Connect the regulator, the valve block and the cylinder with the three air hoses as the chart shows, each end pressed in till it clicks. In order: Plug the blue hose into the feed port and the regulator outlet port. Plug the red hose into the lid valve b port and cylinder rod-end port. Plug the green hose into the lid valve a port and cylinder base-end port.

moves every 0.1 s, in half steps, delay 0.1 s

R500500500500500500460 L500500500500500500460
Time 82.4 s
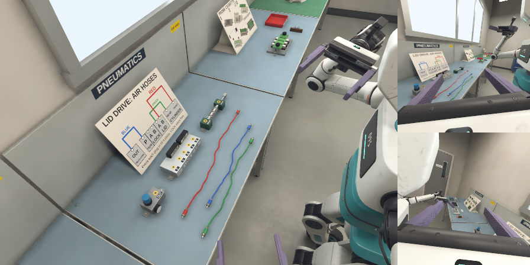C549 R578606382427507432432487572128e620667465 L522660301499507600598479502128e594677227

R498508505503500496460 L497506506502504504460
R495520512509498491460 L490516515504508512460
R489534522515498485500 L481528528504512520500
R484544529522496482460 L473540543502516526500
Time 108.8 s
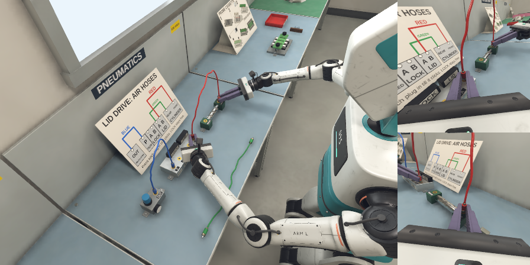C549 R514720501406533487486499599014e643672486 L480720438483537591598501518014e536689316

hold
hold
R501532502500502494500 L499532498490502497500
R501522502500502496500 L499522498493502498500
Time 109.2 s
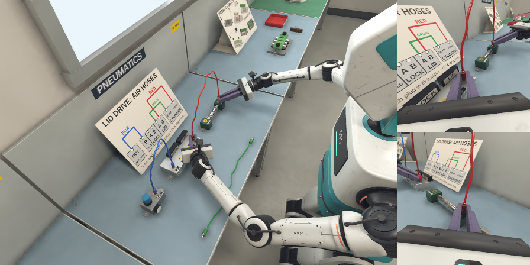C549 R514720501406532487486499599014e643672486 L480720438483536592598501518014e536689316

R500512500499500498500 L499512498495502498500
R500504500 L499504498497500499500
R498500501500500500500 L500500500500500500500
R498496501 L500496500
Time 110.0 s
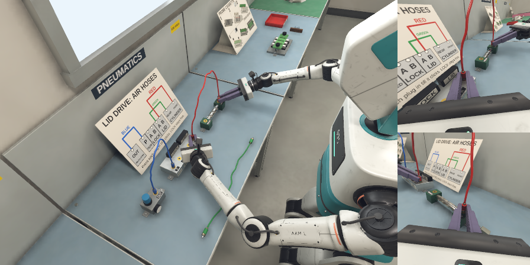C549 R514720501406533487486500599014e644671486 L480720438484537591598500517014e535689315

R500494500501500502508 L500494500502500499508
hold
hold
hold
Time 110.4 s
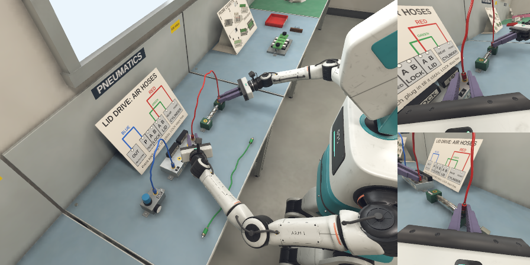C549 R514719501406532487486500599022e644671486 L480719438484537592598500517022e535689315

L501504497
R509502501501500497500 L502498489496502501500
R525492503504496494500 L505488473493502503500
R540484498510492486500 L507480452486504503512
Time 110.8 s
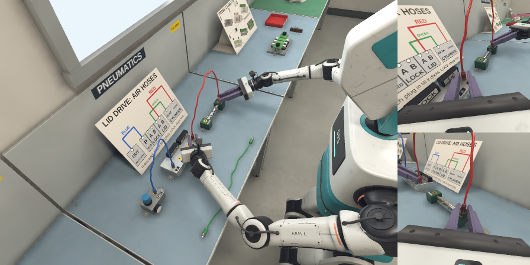C549 R516719502407533487486499599022e646669487 L481718436484538591599501517022e534688311

R547484489515488477500 L512482436475510503500
R547484478517486472512 L510484426467512504500
R545488466519484471500 L511488421465512505500
R539492457519484471500 L511492421465512505500
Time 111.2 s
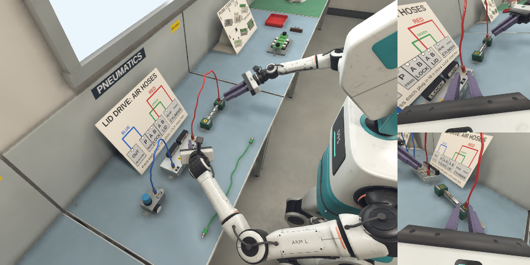C549 R525715498415550484476491597022e651655489 L483715422488554583599507510028e527679299

R533496453518484469500 L509494422465512505500
R528498451518484469500 L509496422465512505500
R526498450518486469500 L509498422465512503500
R523498448521486471500 L509496422465512503500
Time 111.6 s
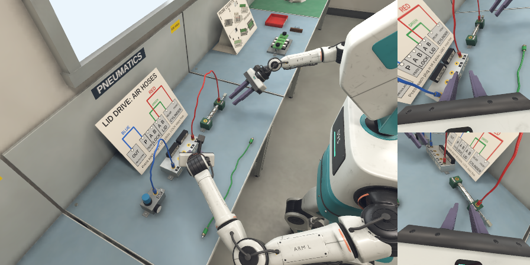C549 R533714487431570483462484591034e652651489 L485713404492573568599512499034e524669292

R521498447521484471500 L511498421465512505500
R519498448519484471500 L508500420465512505500
R518500446518484469500 L508500420465512505500
R517502444518486469500 L509500422465512505500
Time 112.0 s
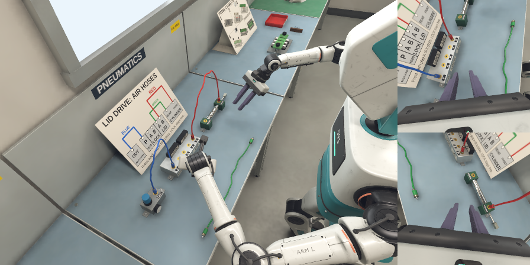C549 R537713476449585489448480583034e645653490 L487713387493588547598514488034e523662287

R517500444519486471500 L509502422465512505500
R520502445519484471500 L509500422465512505500
R520504445518484469500 L508502420465510505500
R519504443518484469500 L509504422465510505500
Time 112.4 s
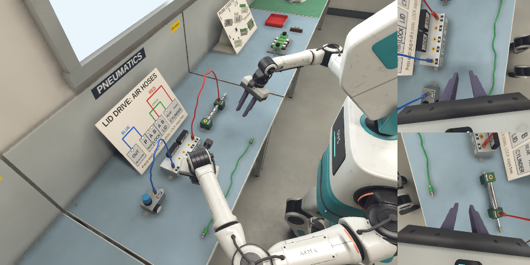C549 R541713464470595497434481573034e630656490 L489713370493597524596513476034e522656284

R517504444521484471500e413498486 L509504422465510503500
R518506446521486471500e410500478 L507506422465510503500
R518508446519486471500e409506470 L507508422465512505500
R518512446518486469500e413502467 L509510424465512505500
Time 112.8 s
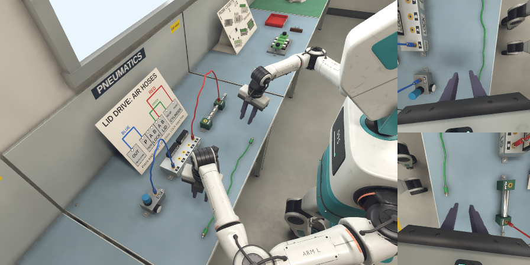C549 R545714451491599510423487563034e611656485 L490714352490600499593509466034e522652282

R518514446518484469500e412492461 L509516424465510505500
R516516451518486474500e420484458 L508518431470510505500
R513518461515488477500e434482461 L506518442474508504500
R511516472511492483500e452482469 L503516458479506502500
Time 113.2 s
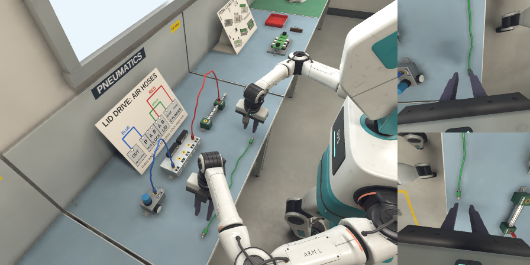C549 R549718440510596525415496552034e593654476 L492717336485596477590503457034e523652280

R506512483506494489500e468484478 L503512473487504501500
R503508490504496494500e482490487 L502508484492502501500
hold
hold
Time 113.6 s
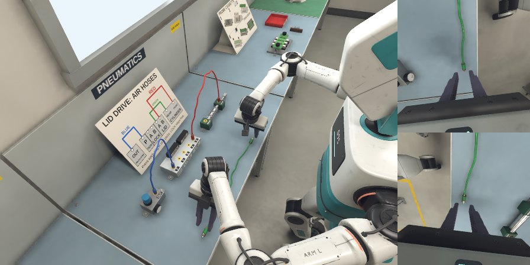C549 R550720437517594530413500549034e589651473 L493720331484593468589500454034e523652280

R500500500
hold
R502508499 L500508500
R502522499e501492502 L499522498500502500500
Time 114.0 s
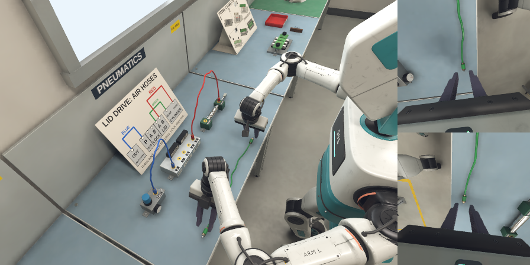C549 R550720437516594530413500549034e589652473 L493720331484593468589500454034e523652280

R500536500499498498500e497494499 L499536496
R500544500e497506497 L499546496503502501500
R500544500e499516498 L500544500503502501500
R500532500 L500532500
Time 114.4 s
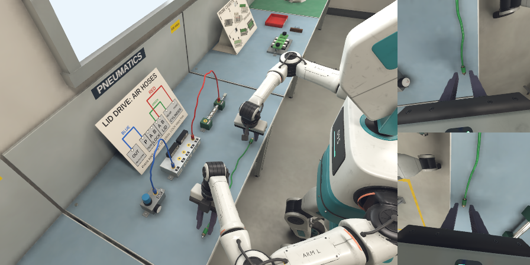C549 R551728437517594530412501548034e588652472 L493728330483594469588500453034e523656279

R500520500 L500520500
R499512498 L500512500
hold
hold
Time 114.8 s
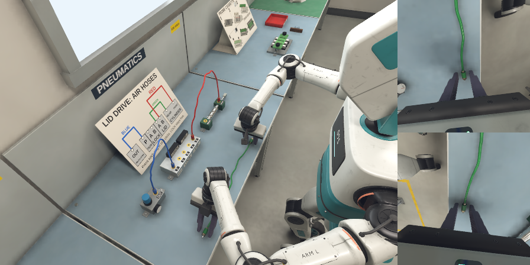C549 R550732437517594530412501548034e588654472 L493732330483594469588500453034e523658279

R501500502498500501466 L500500500500500500466
hold
hold
hold
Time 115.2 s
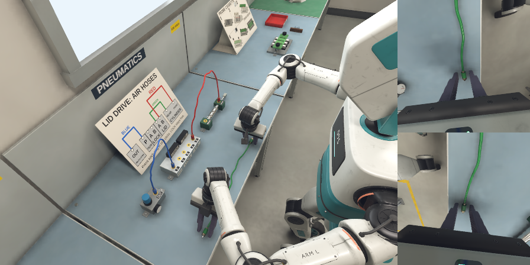C549 R550732437517594529412501548034e588654472 L493732330483594469588500453034e523658279

hold
hold
R500498500 L500498500
R500488500 L500488500502500499500
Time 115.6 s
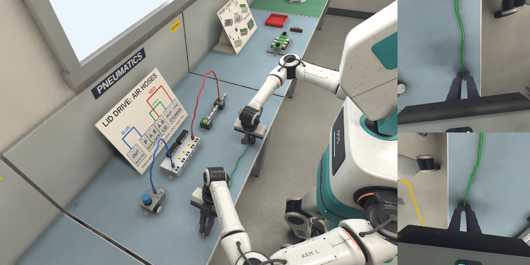C549 R551732437517594529412501548014e588654472 L493732330483594469588500453014e523658279

R500474500497500503500 L500474500506500498500
R499462498486500509500 L500464500512500493500
R499458498477500513500 L503458501521500488500
R499462498476500511500 L501458504523500487500
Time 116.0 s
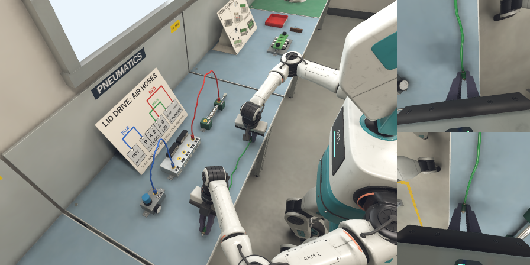C549 R550726437512597523412500548014e595651477 L493726330486596476588501453014e525655274

R499466496480500510500 L501466504519500488500
R496474495486500508500 L501476504515500490500
R497482497489500504500 L501482504512500493500
R499490496493500503500 L501488504
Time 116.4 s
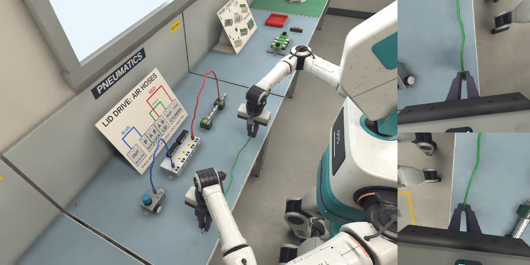C549 R550719436505599509412500548014e601649482 L493719331494599490588500453014e527653269

hold
L500500500
hold
hold
hold
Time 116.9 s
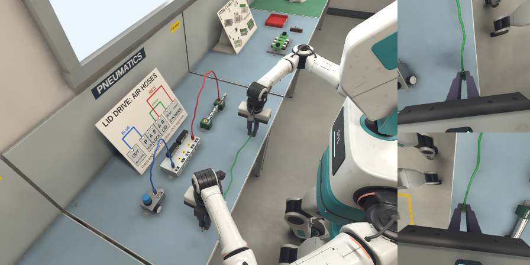C549 R550718436504600507412500548014e602649482 L493719331495599491588500453014e527653268

hold
R502502499
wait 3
R491496505496504506500 L499498513508498499500
R483494511490508512500 L496496529516494498500
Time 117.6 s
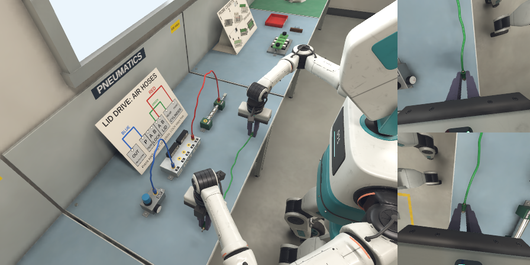C549 R550719436504600507412500548014e603649483 L493719332495600492588501453014e527653268

R476492516484512519500 L494492545525488497500
R468490518480514525500 L494490556530486495500
R467490519478514526500 L493490560532484494500
R465490520478514526500 L491490561533484496500
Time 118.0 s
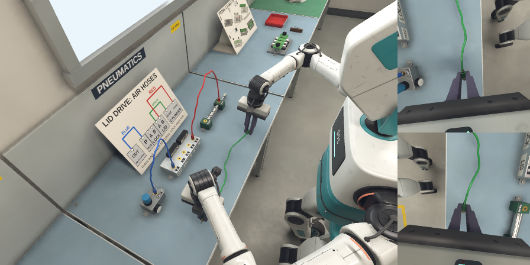C549 R544717439489599494418494557014e615650487 L492717342498599511592506462014e527655268

R464490522478516526500 L490492564533486496500
R466490524478516526500 L490490564533486496500
R464488524478516528500 L491490566533484496500
R464490522478516528500 L491490566533484496500e504514499
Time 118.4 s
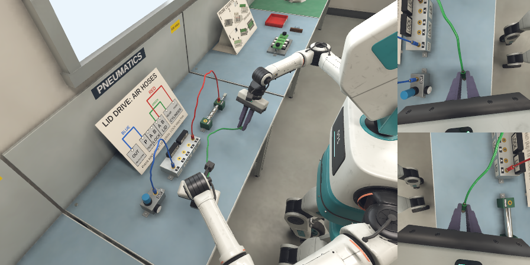C549 R536715444469593480427490567014e627652490 L490715356498594534596511475014e528659268

R462490523478516526500 L491490567533484496500
R461490526480514525500 L490490570533484498500
R461490526480514525500 L490492574533486498500
R459490528478516528500 L491490576533486496500
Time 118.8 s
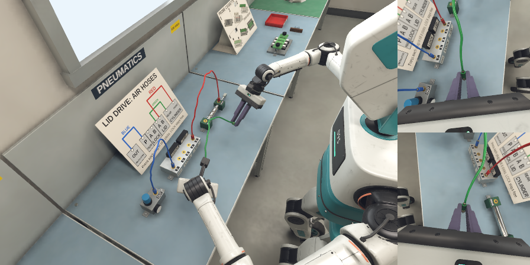C549 R528712450449581471437488577014e635653490 L487713371495583556599513490014e528663269

R458492529478516528500 L489490579533484496500
R456492530478516526500 L488492582533484496500
R454490530478516526500 L490492585535484495500
R450492532480516525500 L489492590535484497500
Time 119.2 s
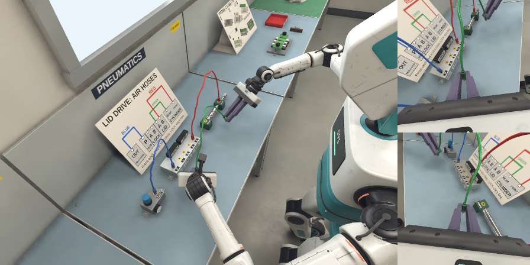C549 R518710456431563466449491586014e638656490 L485711389491567574599510504014e528671275

R446494531480516525500 L488492597533484498500
R444494532480516525500 L486492604533484496500
R441500531481514524500 L482496605531484497500
R441506525483512522500 L479502602527486498500
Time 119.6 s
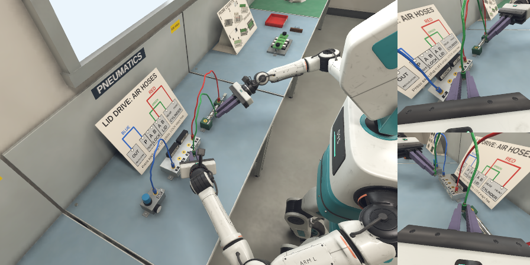C549 R506709463417544466461497592014e635665488 L482709411483547587598504517014e529680288

R450514515490510514500 L474510583519490499500
R462520508 L470518561513494499500
R479518502 L477522535506496500500
R491514499500500500500 L489522517
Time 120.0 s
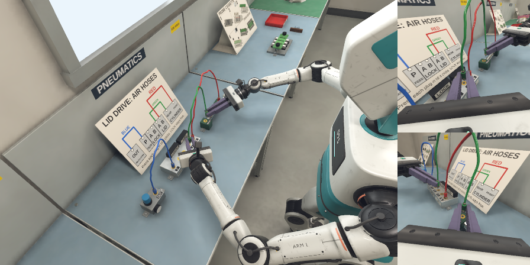C549 R496712466412534468466500594014e629673485 L476712428478535591597499523014e531685303

L498514505
R499502498 L500506500
hold
L500500500
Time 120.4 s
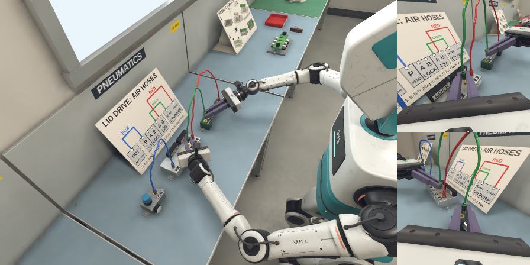C549 R495714466412534468466500594014e628674485 L476714429477535591597500524014e531686304

hold
hold
R500508500 L500506500503500501500
R502516499498500501500 L500514500507500502500
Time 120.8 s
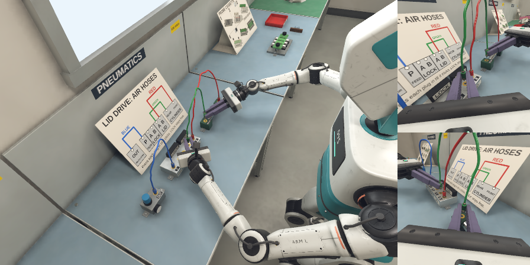C549 R495714466412534468466500594014e628675484 L476714429477535591597500524014e532686304

R501516497 L500516500505500502500
R500510500 L500510500
R500512500 L497510499
R500514500 L499514498
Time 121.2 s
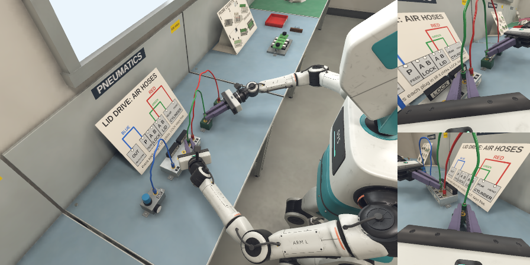C549 R496717466411534468466500594014e628677483 L476717429477532592597501524014e534689305

R500516500501500497500 L500516500497500499500
R503522501 L498522501
R503528501502500495500 L499526498496500500500
R503532501 L499532498495500498500
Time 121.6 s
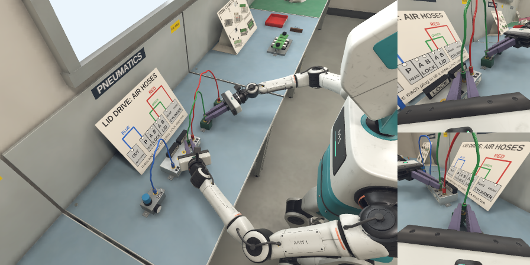C549 R495718466411533468466500594014e628678483 L476718429477532592597501524014e534690306

R503538501502500493500 L497538499492500497500
R503544503501500491500 L499544498
R503546503 L499548498490500497500
R503544503503498490500 L499548498
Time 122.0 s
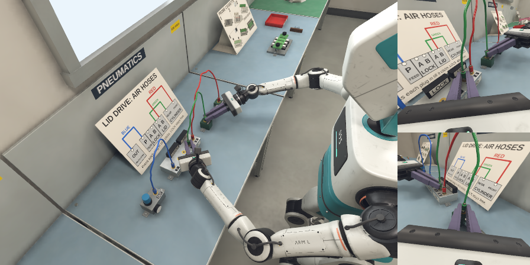C549 R495720466411533468466500594014e627680482 L476720429477532592597501524014e535691307

L499544496
R503542503 L499542496
R503532501501500491500 L499532498492502497500
R503522501502500493500 L499522498495502498500
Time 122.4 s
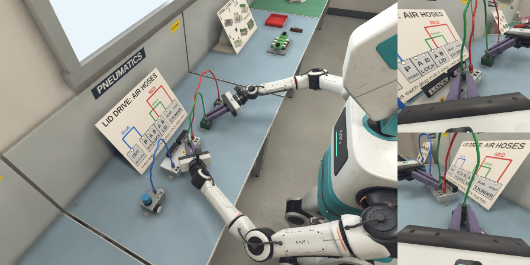C549 R495720466411533468466500594014e627680482 L476720429477532592597501524014e535691307

R503512501500500496500 L499512498497500499500
R502504499499500498500 L500504500
R500498500e500488506 L500498500500500500500
R500496500500500500500e500488504 L500496500
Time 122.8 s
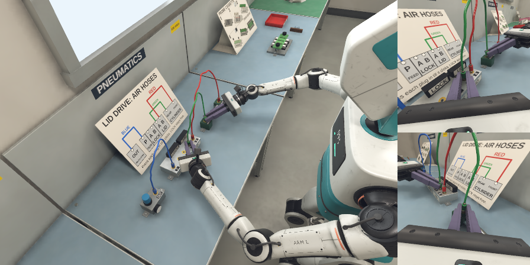C549 R495720466411533468466500594014e628679483 L476720429477532592597500524014e535691306

R500494500 L500494500
hold
hold
R502498499500500500500
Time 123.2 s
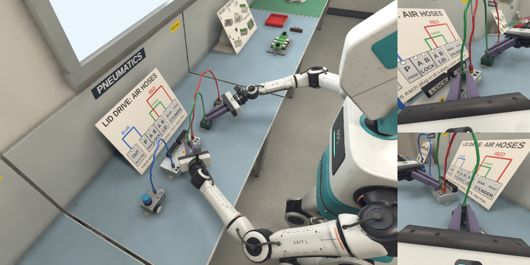C549 R495720466411534468466500594014e628678483 L476720429477532592597500524014e535691306

hold
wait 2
R502498499500500500510 L500494500503500501510
R502498499500500500508 L500494500503500501508
hold
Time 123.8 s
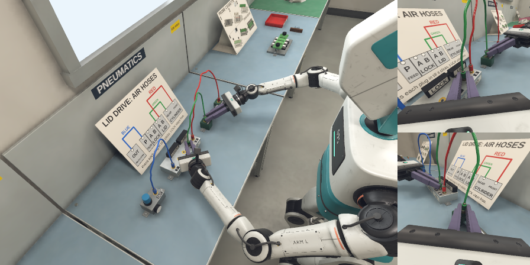C549 R495720466411534468466500594014e628678483 L476720429477532592597500524014e535691306

hold
L503506497
R517496504 L506500481
R539482513 L512486459
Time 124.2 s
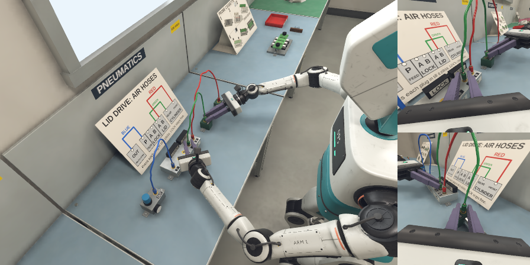C549 R497719466411534468466500594022e629677483 L476718427477531592597500524022e535691304

R565468514 L526474439
R582460507501498502540 L539464427500500500540
R588456496501498502540 L554458428500502500540
R589454485498500501540 L565456435500502500540
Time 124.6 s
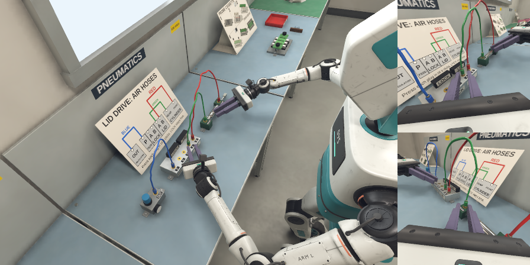C549 R514711468411533468466500594025e646668487 L484711413477531592597501524022e534687284

R573460479498500501540 L560462449499502498540
R556470479500498500523 L550470464499502498540
R547476482 L542476471500500500532
R542476482 L539478474500500500500
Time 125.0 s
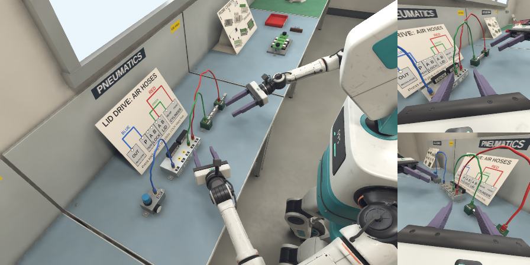C549 R528703464411533468466500594070e658655487 L495703403477532592597501524062e537685271

R538478481 L535480478
R532484483e506432500 L529482480e508500486
R527486492e507450497 L522486485e509498479
Re507476497 L514494492
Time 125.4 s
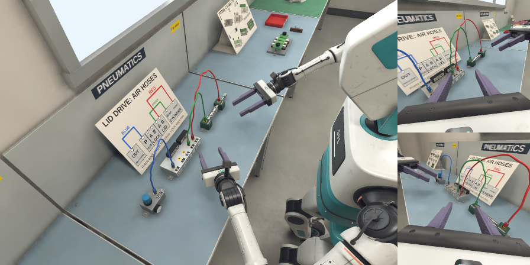C549 R535699461411533468466500594070e660641487 L502699399477532592597501524071e540685266

hold
R500502500
hold
hold
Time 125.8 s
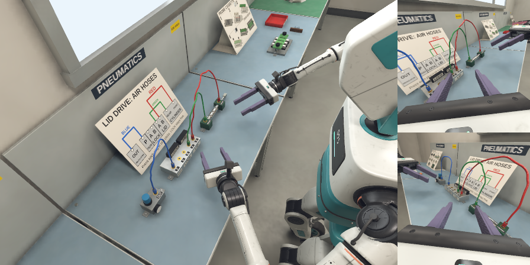C549 R535699460411533468466500594070e661640487 L502699399477532592597501524071e540685265

hold
hold
hold
hold
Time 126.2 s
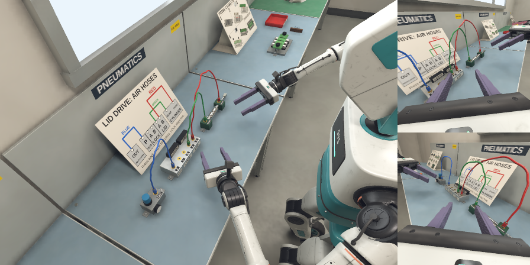C549 R535699460411533468466500594070e661640487 L502699399477532592597501524071e540685265

hold
hold
hold
hold
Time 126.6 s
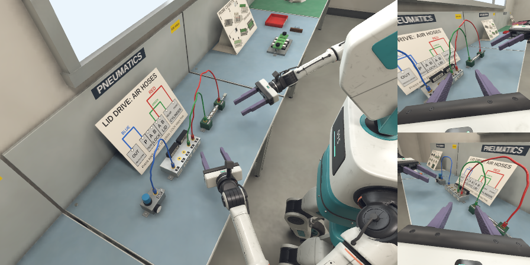C549 R535699461411533468466500594070e661640487 L502699399477532592597501524071e540685265

done
